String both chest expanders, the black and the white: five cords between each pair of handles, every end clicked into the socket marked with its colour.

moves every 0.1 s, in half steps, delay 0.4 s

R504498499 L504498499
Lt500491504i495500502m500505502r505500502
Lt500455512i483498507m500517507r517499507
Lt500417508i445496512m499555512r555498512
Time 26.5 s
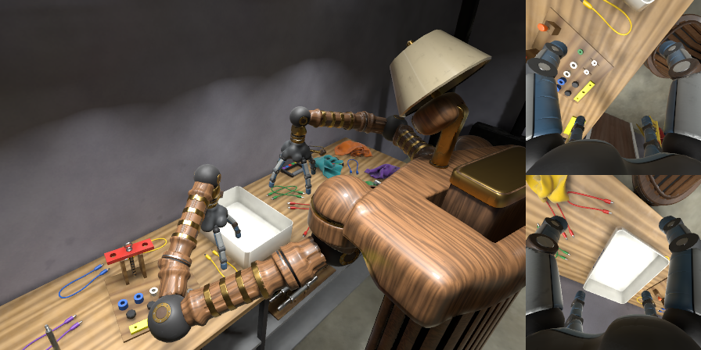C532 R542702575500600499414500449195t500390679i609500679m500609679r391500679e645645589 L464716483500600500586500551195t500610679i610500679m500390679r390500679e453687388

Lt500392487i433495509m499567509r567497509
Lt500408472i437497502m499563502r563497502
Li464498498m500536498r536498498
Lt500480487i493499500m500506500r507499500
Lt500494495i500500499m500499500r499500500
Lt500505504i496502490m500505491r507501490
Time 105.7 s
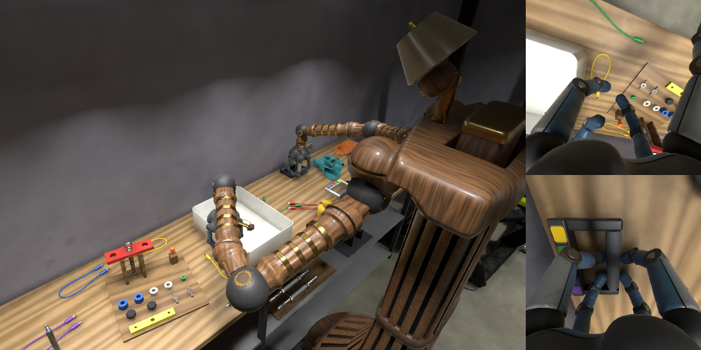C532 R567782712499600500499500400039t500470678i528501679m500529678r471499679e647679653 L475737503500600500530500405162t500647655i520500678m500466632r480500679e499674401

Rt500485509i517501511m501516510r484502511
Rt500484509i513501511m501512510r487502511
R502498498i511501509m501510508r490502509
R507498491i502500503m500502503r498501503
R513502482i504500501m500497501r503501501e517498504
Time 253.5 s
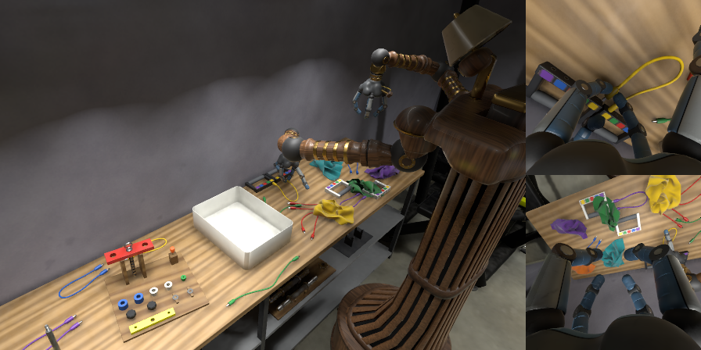C532 R642665679501600507404499528060t500460679i540500679m500539679r461500679e737616707 L548775680500600499571500430163t500648655i515500678m500466632r487500677e543670581

hold
hold
hold
L498506502500498500500
L493516505500496498500
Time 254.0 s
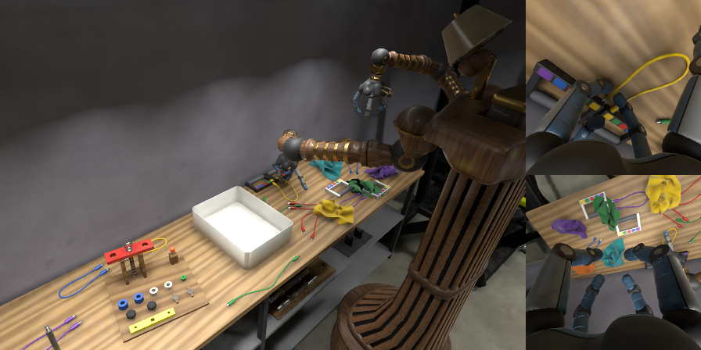C532 R642665679501600507404499528060t500460679i540500679m500539679r461500679e737616707 L546776681499600500571500429163t500648655i515500678m500466632r487500677e543671582

L489520508
L487518508502498500500
L487510508
L489500506
L493496505500502500500
L492498503500504502500
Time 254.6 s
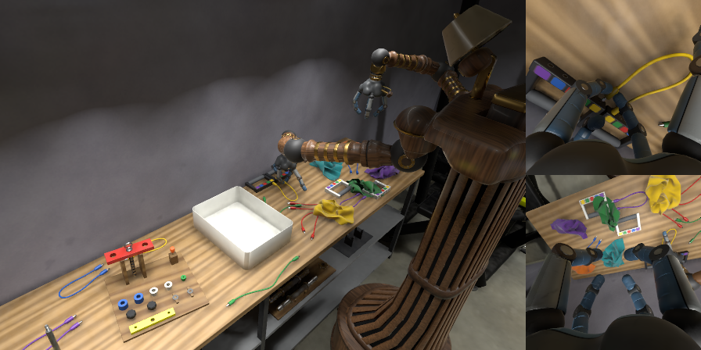C532 R642665679501600507404499528060t500460679i540500679m500539679r461500679e737616707 L545779683500600499572499431163t500648655i515500678m500466632r487500677e545673584

hold
hold
hold
hold
hold
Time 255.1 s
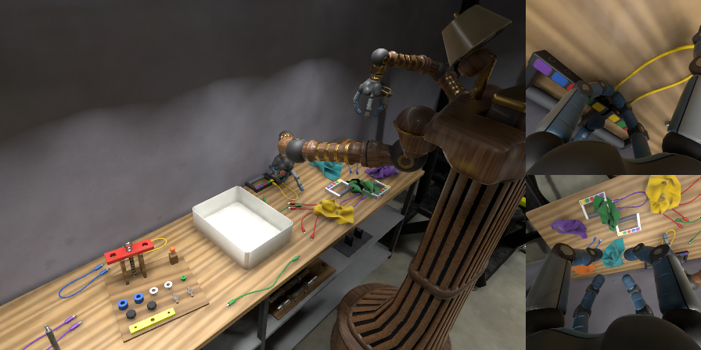C532 R642665679501600507404499528060t500460679i540500679m500539679r461500679e737616707 L542780685500600500571500430163t500648655i511501676m500466632r492500675e547674586

hold
Li508500501r492500501
hold
Li508500500r492500501
Li508500500r491500502
Li502500501r496500502
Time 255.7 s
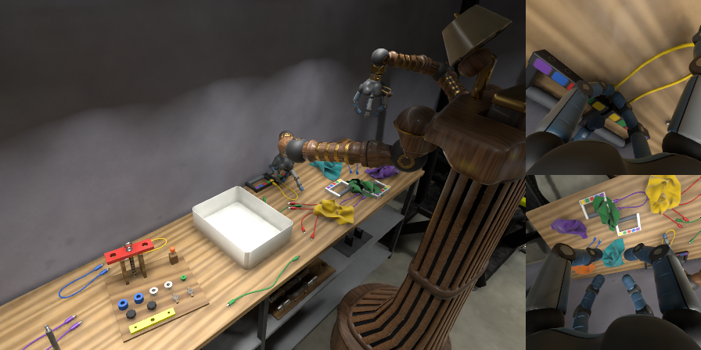C532 R642665679501600507404499528060t500460679i540500679m500539679r461500679e737616707 L542780685500600500571500430163t500648655i511501676m500466632r491500675e547674586

Li498499502r499500503
Li494499501r502500502
Li497499501
Li499500501
hold
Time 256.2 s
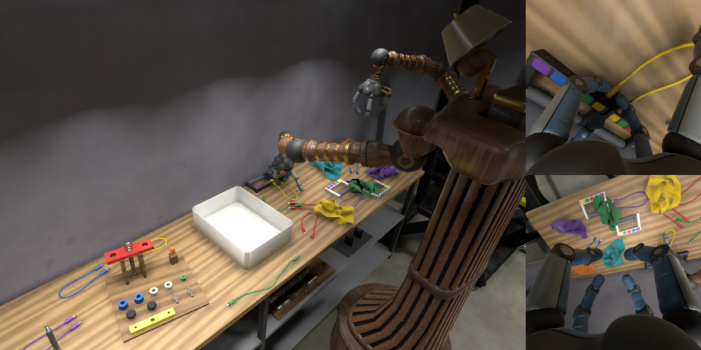C532 R642665679501600507404499528060t500460679i540500679m500539679r461500679e737616707 L541781685500600500571500430163t500648655i521501677m500466632r481500677e547674586

hold
L509498491
L514498484r500500501
L512504488500500498500
L507510495500502498500e508502513
Le508500515
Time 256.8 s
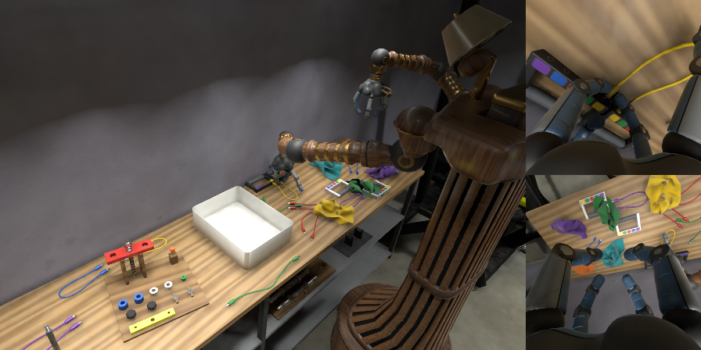C532 R642665679501600507404499528060t500460679i540500679m500539679r461500679e737616707 L542781685500600500571500430163t500648655i518500679m500466632r483500678e547674586

L504502499
Lr499499500
Li499500501r498499500
Li491500498r507499499
Li486500493r515499492
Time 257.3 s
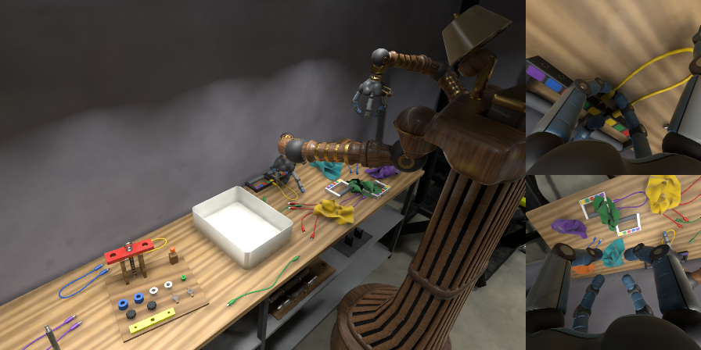C532 R642665679501600507404499528060t500460679i540500679m500539679r461500679e737616707 L544782683500600500571500429163t500648655i517500679m500466632r483500679e546674585

Li489500494
Li492499495r508500495
Li493498496
Lr507500496
hold
Lr506500497
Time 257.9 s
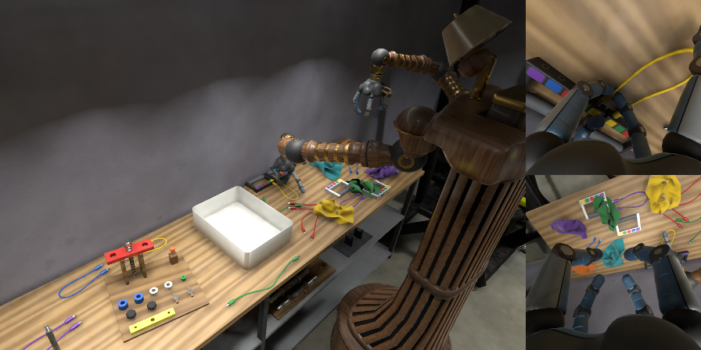C532 R642665679501600507404499528060t500460679i540500679m500539679r461500679e737616707 L544782683501600500571500429163t500648655i512500677m500466632r487500677e546674585

Li493498496
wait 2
L500496500
L500494500
L498492500
L498492500
L496494501
L496494501
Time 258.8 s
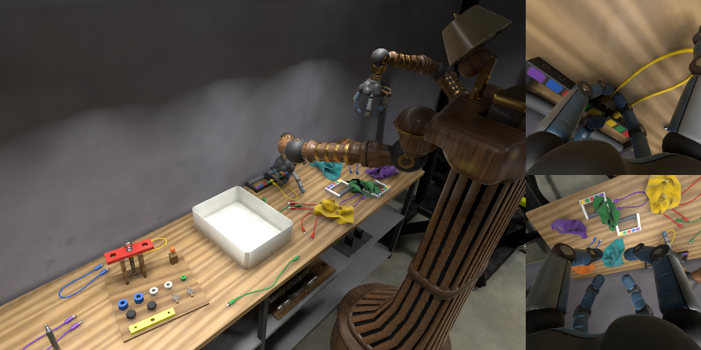C532 R642665679501600507404499528060t500460679i540500679m500539679r461500679e737616707 L544782683501600500571500429163t500648655i512500677m500466632r487500677e546674585

hold
L498496500
hold
hold
hold
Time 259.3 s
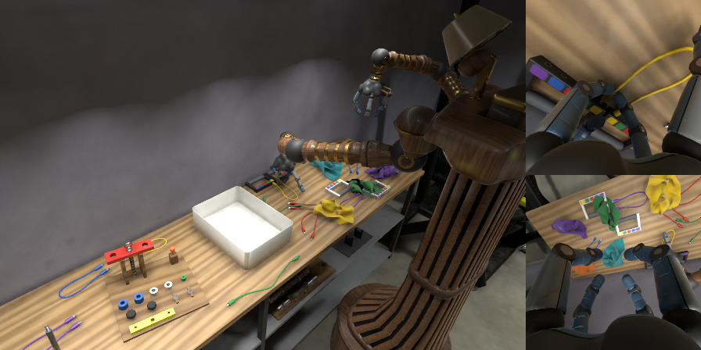C532 R642665679501600507404499528060t500460679i540500679m500539679r461500679e737616707 L543781683501600500571499429163t500648655i512501677m500466632r487501678e546674585

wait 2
L496498503
L492498503
L493498505
L491498505
L493500505
L490498503
L492498503
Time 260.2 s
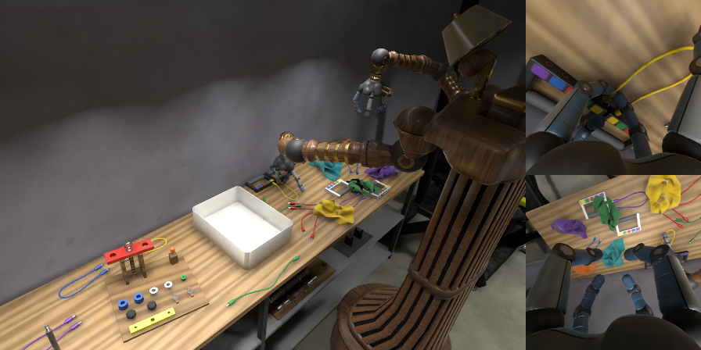C532 R642665679501600507404499528060t500460679i540500679m500539679r461500679e737616707 L543781684501600500571499429163t500648655i512502677m500466632r487502678e546674585

hold
hold
hold
hold
hold
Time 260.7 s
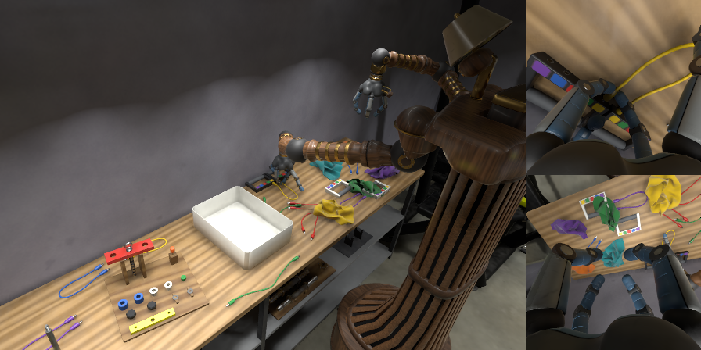C532 R642665679501600507404499528060t500460679i540500679m500539679r461500679e737616707 L542781685501600500571499429163t500648655i513504677m500466632r487504678e547674587

hold
Li484496490r516496490
hold
hold
hold
Li485494491r515495491
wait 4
L492498503
L489498506
L487500506
L485500508
L483500509
L483500509
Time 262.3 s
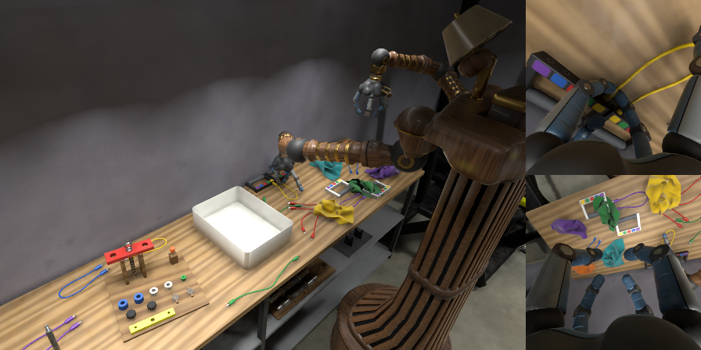C532 R642665679501600507404499528060t500460679i540500679m500539679r461500679e737616707 L542781685501600500571499429163t500648655i512506677m500466632r487505677e547674587

hold
hold
hold
hold
hold
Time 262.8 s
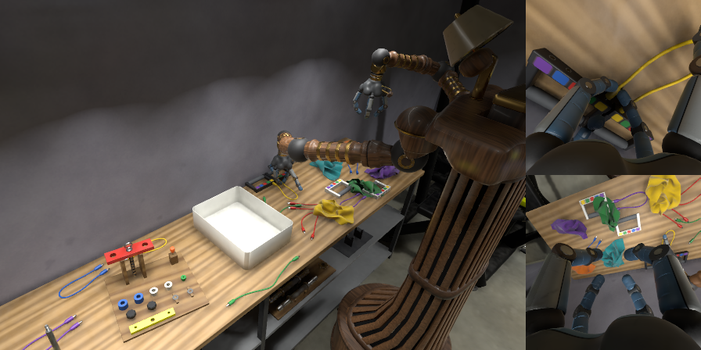C532 R642665679501600507404499528060t500460679i540500679m500539679r461500679e737616707 L540781686501600499570499429163t500648655i512511676m500466632r487511677e549675589

hold
hold
L494500499
L501500492
L506502489
L508502489
L505500491
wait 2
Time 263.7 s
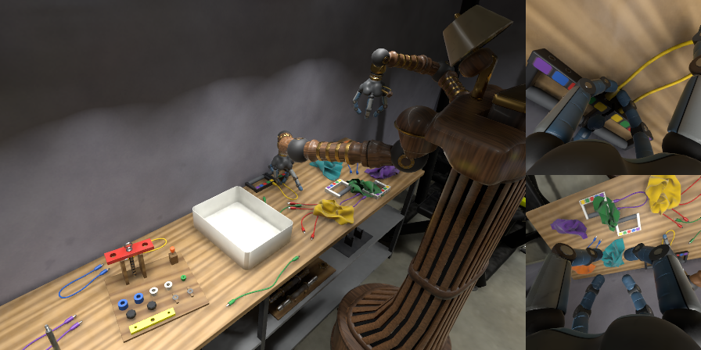C532 R642665680501600507404499528060t500460679i540500679m500539679r461500679e737616707 L541781686501600500571499429163t500648655i512508677m500466632r487508677e548675588

Li492497499r508498499
Li492495499r508497499
L500502498i492493499r508495499
Li490492496r509494497
Li486491493r513493494
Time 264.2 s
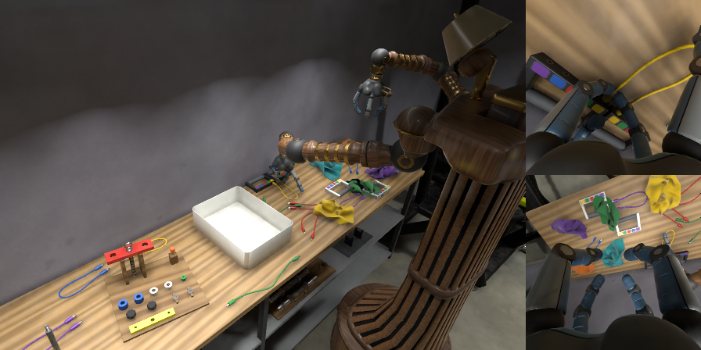C532 R642665680501600507404499528060t500460679i540500679m500539679r461500679e737616707 L542781684501600500571500429163t500648655i512502677m500466632r487502677e547675586

Li486492492
hold
hold
hold
L501502496
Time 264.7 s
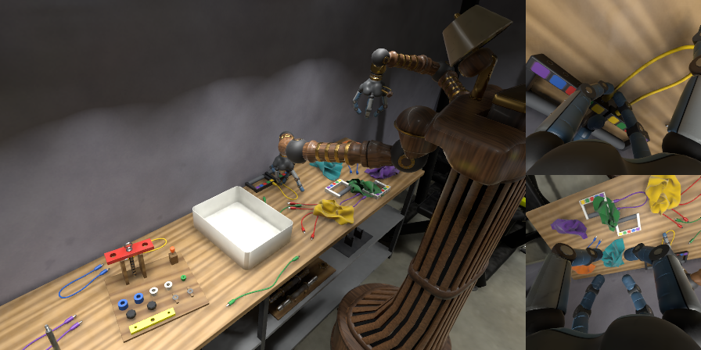C532 R642665679501600507404499528060t500460679i540500679m500539679r461500679e737616707 L543781684501600500571499429163t500648655i512500680m500466632r487499681e547675586

L505500491
L508500489
L508500489
hold
L503500495
hold
Li490497494r508498496
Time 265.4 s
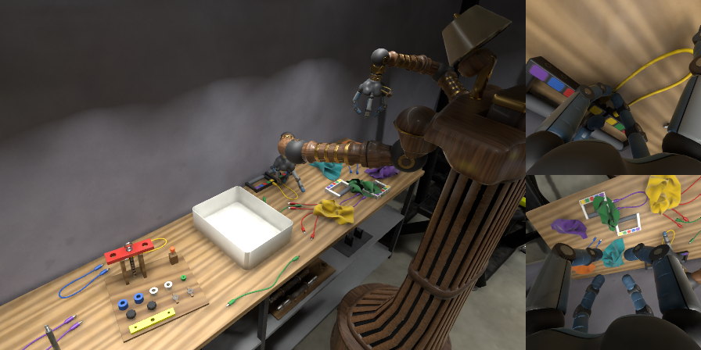C532 R642665680501600507404499528060t500460679i540500679m500539679r461500679e737616707 L544781683500600500571500429163t500648655i509494679m500466632r489495680e545675584

Li508500501r492500501
hold
hold
Li508500501r492500501
Li503500500r497500500
Li500503500r500502500
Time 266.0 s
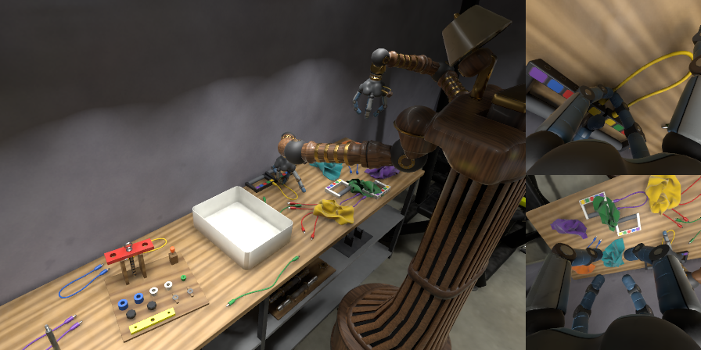C532 R642665679501600507404499528060t500460679i540500679m500539679r461500679e737616707 L545781682500600500571500429163t500648655i509494677m500466632r491495678e545675583

Li498504501r502504500
Li498505501
L500498498r502503500
hold
hold
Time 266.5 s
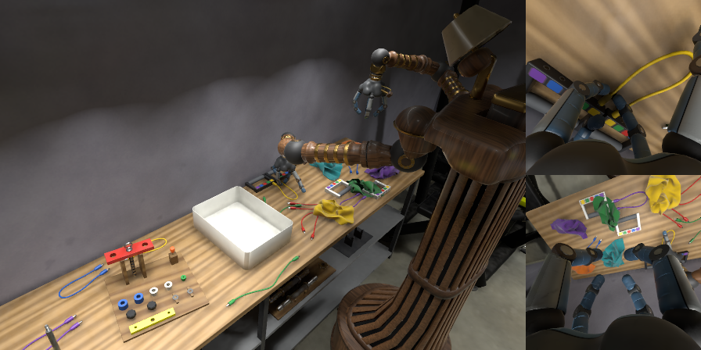C532 R642665679501600507404499528060t500460679i540500679m500539679r461500679e737616707 L545781682501600500571500429163t500648655i516495678m500466632r483496679e545675583

L500500500
L498502500i500501500e508500515
L498502500
hold
Li500500499
Lr499500500
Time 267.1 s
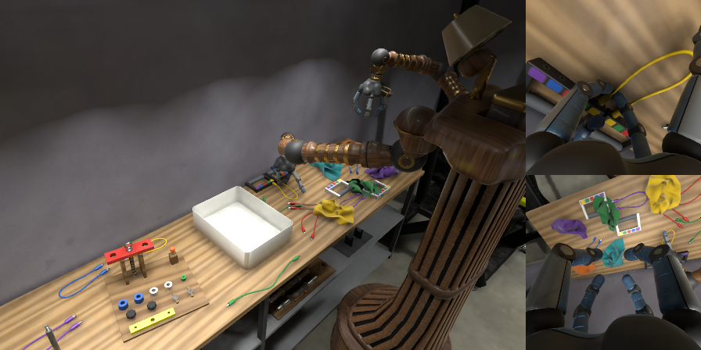C532 R642665679501600507404499528060t500460679i540500679m500539679r461500679e737616707 L544782682501600500571500429163t500648655i515499679m500466632r486500679e545675583

Li491499496r502500500
Li491500497r511500496
Li491500497
Li492500498
Li491499497
Li490499496
Li487499493
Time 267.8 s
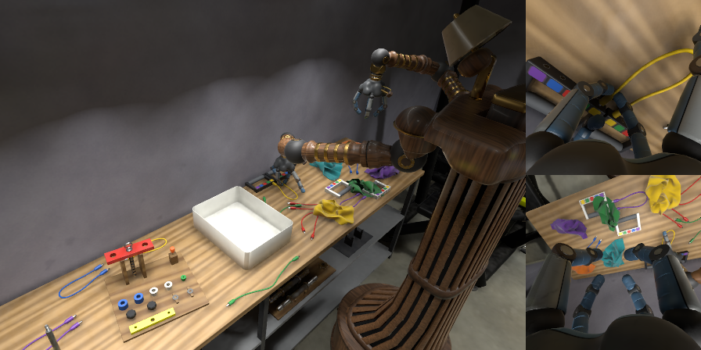C532 R642665679501600507404499528060t500460679i540500679m500539679r461500679e737616707 L544782683501600500571500429163t500648655i511500677m500466632r487500679e546674584

Li484499490
Li483499490
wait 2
L496500501
L493498505
L491498507
L489496508
L491496505
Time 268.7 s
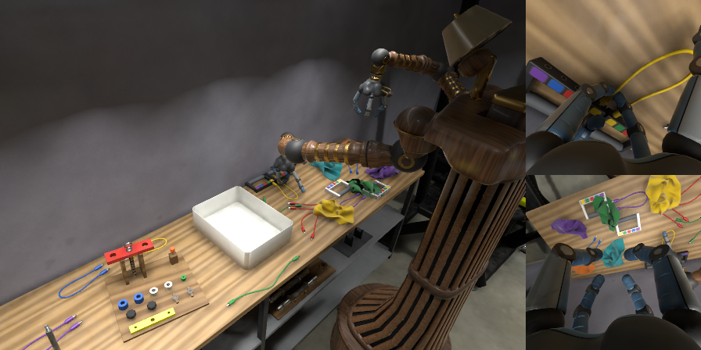C532 R642665679501600507404499528060t500460679i540500679m500539679r461500679e737616707 L544781683501600500571500429163t500648655i509500679m500466632r487500680e546674584

hold
hold
Li488495492r515495491
Lr516495491
Li487495492
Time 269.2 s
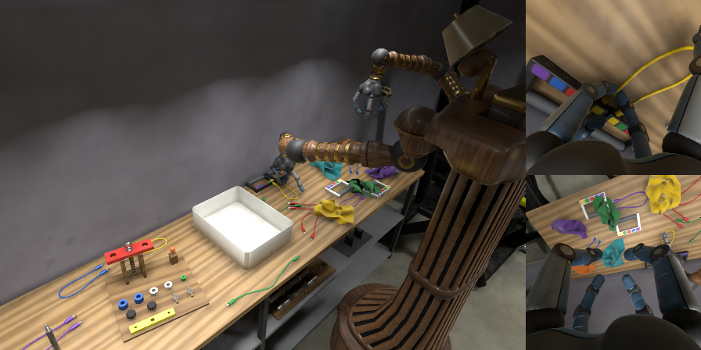C532 R642665679501600507404499528060t500460679i540500679m500539679r461500679e737616707 L543781684501600500571499429163t500648655i509505679m500466632r486505680e547675586

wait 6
L491496505
L487496508
L483496509
L481496511
L482496513
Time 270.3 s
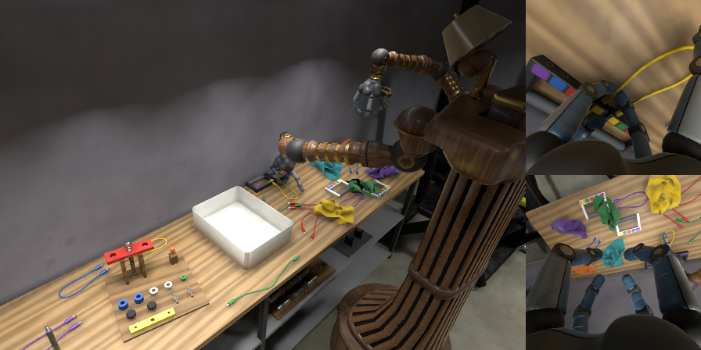C532 R642665679501600507404499528060t500460679i540500679m500539679r461500679e737616707 L543781684501600500571499429163t500648655i509506678m500466632r487505680e547675586

L483496511
L485496508
L490496503
L496496499
L503498492
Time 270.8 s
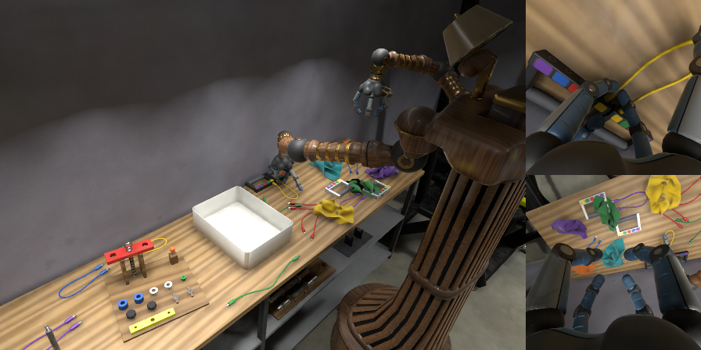C532 R642665679501600507404499528060t500460679i540500679m500539679r461500679e737616707 L541781686501600499571499429163t500648655i510511678m500466632r487508680e548675588

L508498489r516493491
L510498488
L507498491
hold
hold
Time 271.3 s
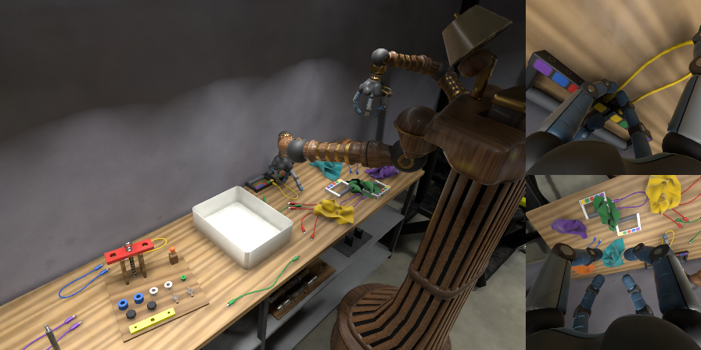C532 R642665680501600507404499528060t500460679i540500679m500539679r461500679e737616707 L542781685501600500571499429163t500648655i510506679m500466632r487504680e548675587

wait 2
Li508500501r496500500
Lr494500500
Li508500501r492500501
Li508500501r495500501
Li502499500r499500500
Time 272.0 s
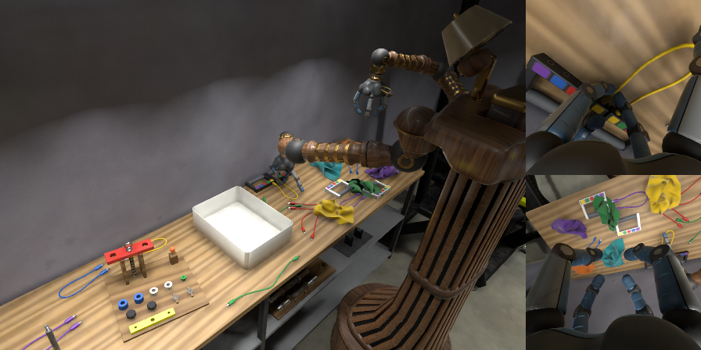C532 R642665679501600507404499528060t500460679i540500679m500539679r461500679e737616707 L543781684501600500571500429163t500648655i510502679m500466632r487500680e546675585

Lr503500499
L502498498i498499499
hold
hold
L502492498i499499500e506496511
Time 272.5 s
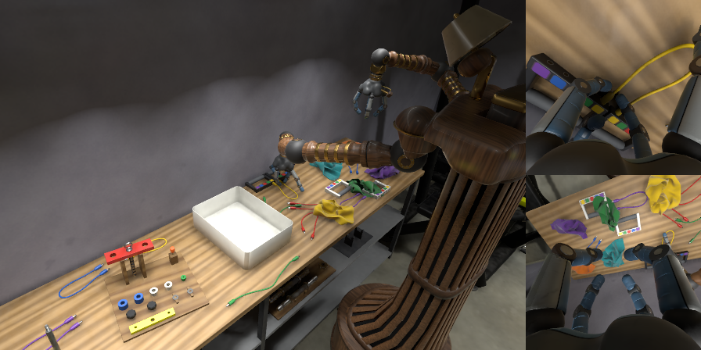C532 R642665679501600507404499528060t500460679i540500679m500539679r461500679e737616707 L543781684501600500571500429163t500648655i520502680m500466632r480500680e546675585

L502484498e501486510
L502470498e499488506
L500462498e496486503
L500468498
L502480498
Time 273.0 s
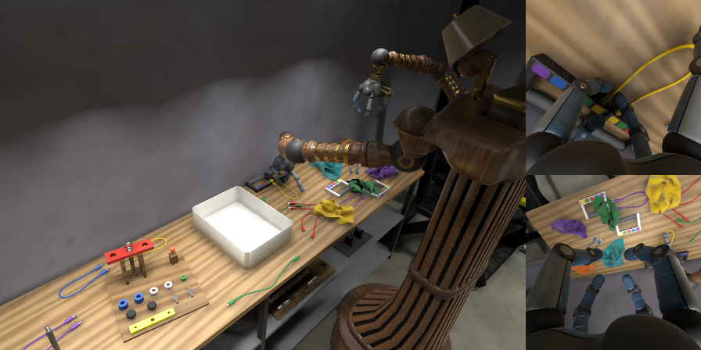C532 R642665679501600507404499528060t500460679i540500679m500539679r461500679e737616707 L543781684501600500571500429163t500648655i518501679m500466632r483500679e546674585

L502488500
hold
hold
hold
Lt500482515i503500500r497500500
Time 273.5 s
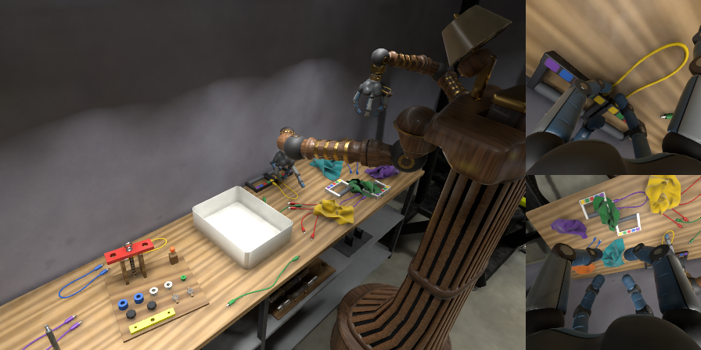C532 R642665679501600507404499528060t500460679i540500679m500539679r461500679e737616707 L543774684500600500571500429163t500648655i517500679m500466632r483500679e544670584

Lt500470521
Lt500470519i502500500
Lt500468515
Lt500466511
Lt500467508
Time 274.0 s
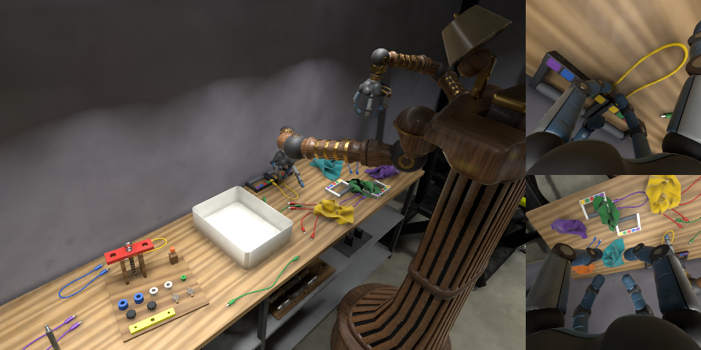C532 R642665679501600507404499528060t500460679i540500679m500539679r461500679e737616707 L543773684501600500571500429154t500639663i518500679m500466632r482500679e544670584

Lt500475504
Lt500481500
L500498498t500485498
Lt500488497
Lt500488496
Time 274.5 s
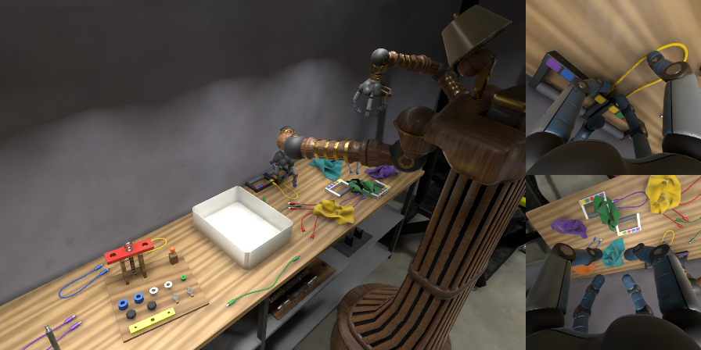C532 R642665679501600507404499528060t500460679i540500679m500539679r461500679e737616707 L543773684501600500571500429097t500582685i520500679m500466632r480500679e544670584

Lt500488495
L501498496t500490496
L494496489500504500500t500495498
L485492480498510500500
L470486462498518498500
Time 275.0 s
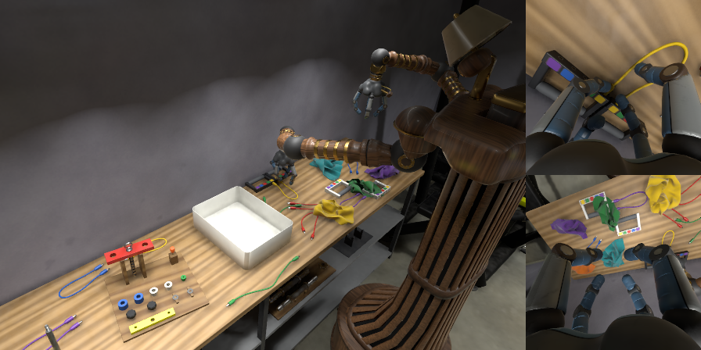C532 R642665679501600507404499528060t500460679i540500679m500539679r461500679e737616707 L543773684501600500571500429077t500562682i520500679m500466632r480500679e544670584

L457482444497526496500
L443484428495534497500e473486451
L435488417495540497500e472486448
L431492413493542497500e476490447
L433498413493540497500e479494455
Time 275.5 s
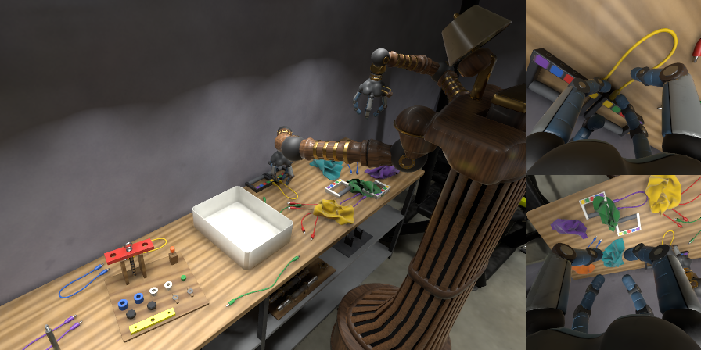C532 R642665680501600507404499528060t500460679i540500679m500539679r461500679e737616707 L538771678501600499563498422069t500555679i520500679m500466632r480500679e542669580

L442500424494536499500
L450500439494530501500
L467500456496520501500
L482500474498510500500
L494500489498504500500
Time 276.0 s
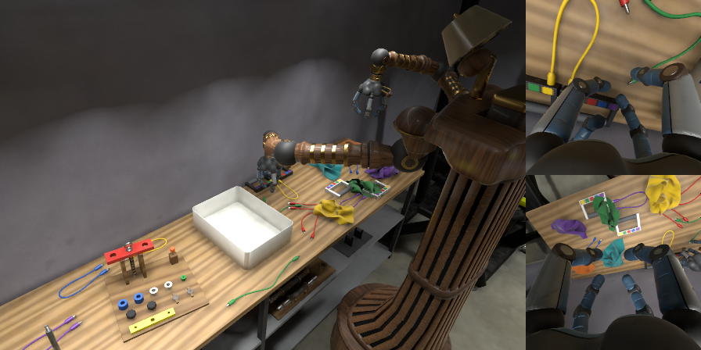C532 R642665679501600507404499528060t500460679i540500679m500539679r461500679e737616707 L520770655502600494529493405069t500555679i520500679m500466632r480500679e533665563

L499498496
hold
hold
hold
hold
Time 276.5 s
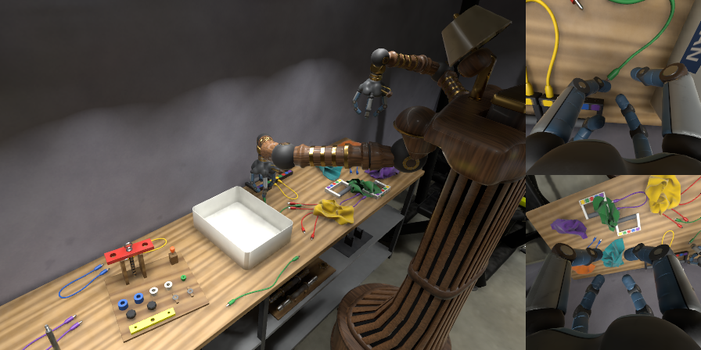C532 R642665679501600507404499528060t500460679i540500679m500539679r461500679e737616707 L513770647501600491516491402069t500555679i520500679m500466632r480500679e531665556

hold
L507506493500502500500
L512516484
L517526477e501512494
L519532477500502500500e503516492
L514534484e506524499
L509532491e507522507
L504524497e508518511
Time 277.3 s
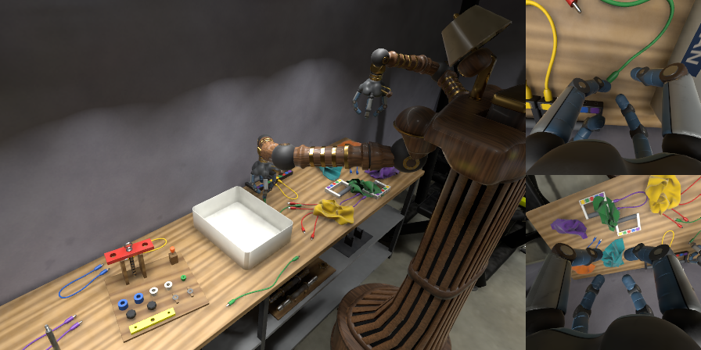C532 R642665679501600507404499528060t500460679i540500679m500539679r461500679e737616707 L514772645501600491515491402069t500555679i520500679m500466632r480500679e531666555

L502518500e508516511
L502510500e506510511
Lr499500500
Li501500501
Lr498500500
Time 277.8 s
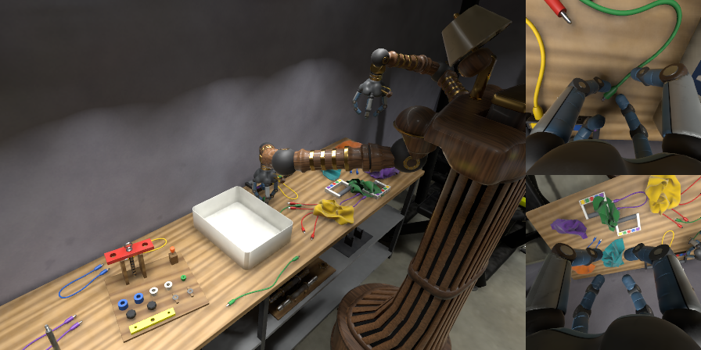C532 R642665679501600507404499528060t500460679i540500679m500539679r461500679e737616707 L516781642501600491514491401069t500555679i520500679m500466632r480500679e531670553

Li492500499r508500499
hold
hold
Li499499501r500499501
Li501499501r499499501
Lr498499501
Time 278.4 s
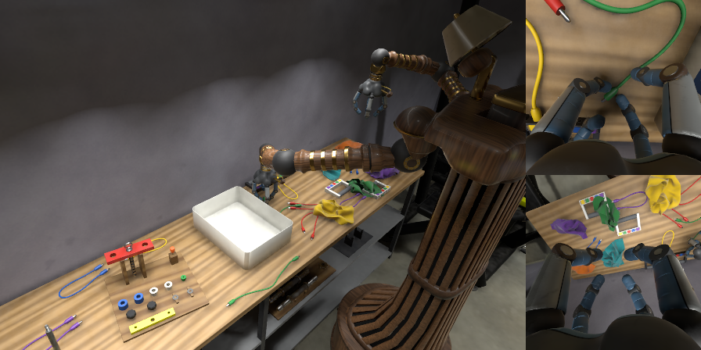C532 R642665679501600507404499528060t500460679i540500679m500539679r461500679e737616707 L516782642501600491514491401069t500555679i518500679m500466632r481500678e531670553

Li503499502r497500502
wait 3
L504502497
L504498497
hold
Li499500500r500500501
Li497500500r502500500
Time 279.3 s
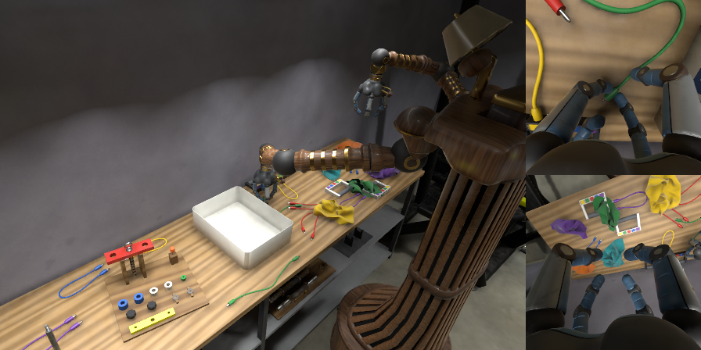C532 R642665679501600507404499528060t500460679i540500679m500539679r461500679e737616707 L516782642501600491514491401069t500555679i515500679m500466632r484500679e531670553

Li495500499r503500500
L502500498i488500494r511500495
Li483500490r517500490
Li484500491
Li485500492r515500491
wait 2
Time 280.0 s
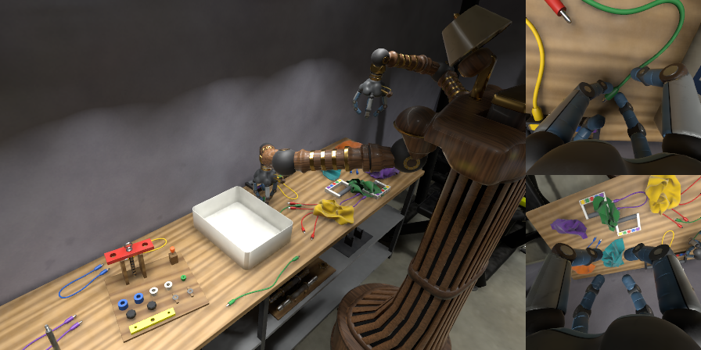C532 R642665679501600507404499528060t500460679i540500679m500539679r461500679e737616707 L516781642501600491514491401069t500555679i514500680m500466632r485500681e531670553

Lr514500492
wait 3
L503488495
L505474493
L507452495502494498500
L517440504505486493500e493478491
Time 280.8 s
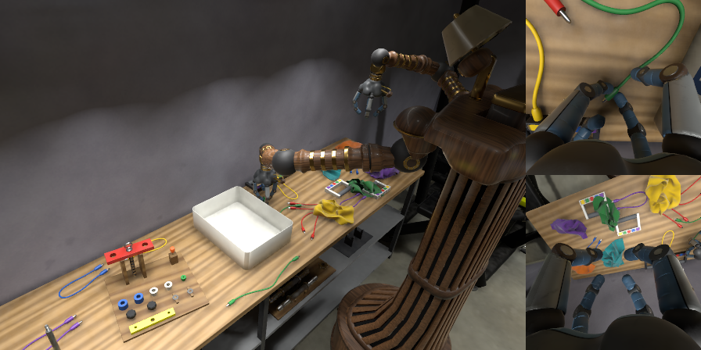C532 R642665679501600507404499528060t500460679i540500679m500539679r461500679e737616707 L516781642501600491514491401069t500555679i513500680m500466632r485500680e531670553

L539452533510466486500e500496500
L561474560517446479500e507526507
L569488571521440477500e510542502
L565494571521442479500e512544496
L549502557518454483500e512540498
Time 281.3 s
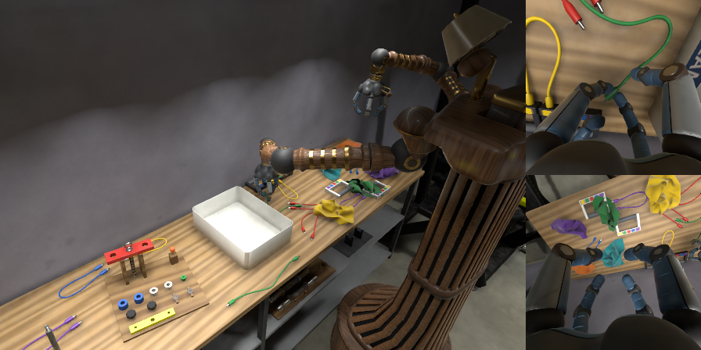C532 R642665679501600507404499528060t500460679i540500679m500539679r461500679e737616707 L519771643505600494523493403069t500555679i513500680m500466632r485500680e529666549

L528508542515468490500e511534504
L503518532509484495500e513530518
L486530526e515524532
L483528521
L490518514
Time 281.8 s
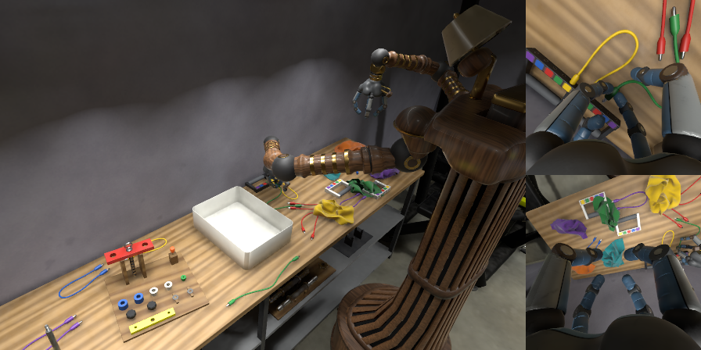C532 R642665679501600507404499528060t500460679i540500679m500539679r461500679e737616707 L535770662520596518568500426069t500555679i513500680m500466632r485500680e532675548

L495508505
hold
hold
hold
hold
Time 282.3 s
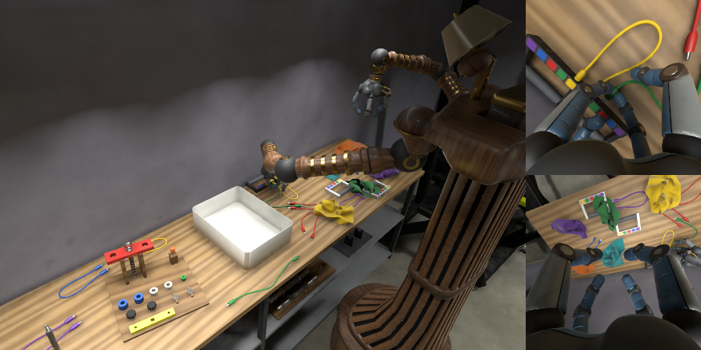C532 R642665680502600507404499528060t500460679i540500679m500539679r461500679e737616707 L532776667522596520569500428069t500555679i513500680m500466632r485500680e534679554

hold
L502498500
hold
hold
Lt500529500
